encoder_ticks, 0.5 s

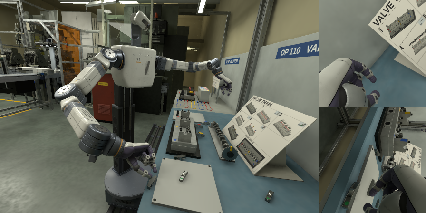R joints 37 48 -36 60 118 -62 -147, 643 -354 909, 74 23 -63, -29 96 1, 5, tips 16 35 121, 16 66 124, 6 44 65, -10 40 59, -21 40 53. L joints 75 78 -70 110 60 -72 52, 545 420 1103, 0 0 -100, -95 -30 0, 0, tips 16 -48 121, 21 -80 125, 6 -43 74, -10 -40 66, -22 -39 59. Torso joints 781. Base. Camera 939 -646 1270, -67 69 -28, 71 71 7
2468,2598,1634,2736,3393,1340,374,5,16,35,121,16,66,124,6,44,65,-10,40,59,-21,40,53,2898,2933,1254,3299,2736,1230,2639,0,16,-48,121,21,-80,125,6,-43,74,-10,-40,66,-22,-39,59,781,0,0,2048

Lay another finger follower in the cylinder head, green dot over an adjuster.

2495,2677,1570,2936,3319,1428,662,5,15,34,125,15,63,125,6,44,74,-10,40,67,-21,39,60,2899,2932,1254,3299,2735,1228,2640,0,16,-48,121,21,-81,125,6,-43,75,-10,-40,66,-21,-39,59,781,0,0,2048
